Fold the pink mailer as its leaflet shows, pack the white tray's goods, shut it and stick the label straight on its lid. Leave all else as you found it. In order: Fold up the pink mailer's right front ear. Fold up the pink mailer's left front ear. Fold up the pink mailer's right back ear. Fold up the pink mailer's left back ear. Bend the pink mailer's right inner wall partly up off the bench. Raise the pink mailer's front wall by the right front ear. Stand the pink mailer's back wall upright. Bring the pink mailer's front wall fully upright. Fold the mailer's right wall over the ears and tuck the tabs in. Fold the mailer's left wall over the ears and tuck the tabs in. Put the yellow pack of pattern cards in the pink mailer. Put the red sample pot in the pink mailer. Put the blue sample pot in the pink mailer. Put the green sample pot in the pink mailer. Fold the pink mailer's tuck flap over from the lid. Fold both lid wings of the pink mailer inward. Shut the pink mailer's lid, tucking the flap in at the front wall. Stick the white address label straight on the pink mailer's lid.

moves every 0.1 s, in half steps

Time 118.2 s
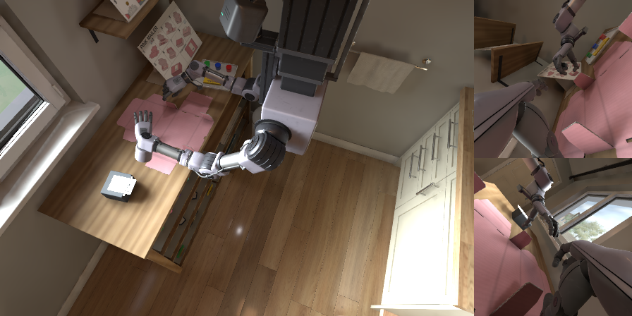C562 R402796500440579489444448435030t515515608i524577610m505543575r489540566l473538560e516768489 L381796449465579550493552415096t515537608i529368604m505367605r481368602l455377584e470763381

Ll499497496
R504500502501500498500 L502500501498502499500t500497502i500503503m500503503r500503503l501505506
R506502505502498496500 L508500502496504498500t500493505i499507506m500507506r501507507l502509510
R514504511503496495500 L516500503491508496500t500491509i499510509m500510509r501510509l502510511
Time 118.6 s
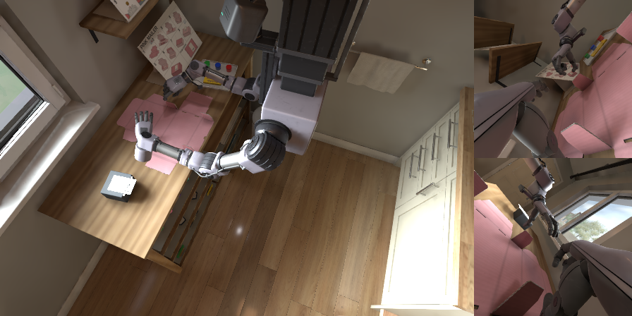C562 R403796501441580489444449434030t515515608i524577610m505543575r489540566l473538560e516768489 L382796449466580550492550414096t515534609i529371607m505370608r481370605l456380588e470763382

R525504517503494490500 L527502509486512493500t500488508i499511509m500511509r501511509l502509509
R532506522502494487500 L534502512482518491500t500488507i499511509m500511509r501511508l502509508
R536508526502492486500 L540504513478522490500t500489505i499511508m500511508r501511508l502510507
R538510527503492484500 L543504512477522489500t500493503i499511507m500511507r501511507l502509506
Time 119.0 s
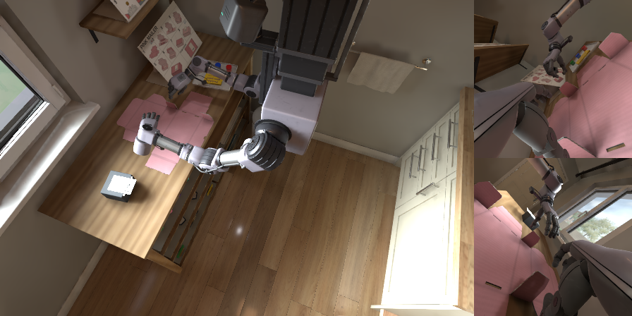C562 R411798506449585488443457430030t515515608i524577610m505543575r489540566l473538560e518768493 L391797451479589541482538409096t515519620i527386620m505385621r483386617l459394601e470762386

R538510527503492484500 L543504512477522487500i499507504m500506503l501504503
R539510525503490484500 L542504514477522487500t500499500i499506503m500506503r501505503l501502502
R538508527503490484500 L542506514477522489500t500497501i500504502m500504502r500503502
R538508527503492484500 L544506515477524489500t500499500
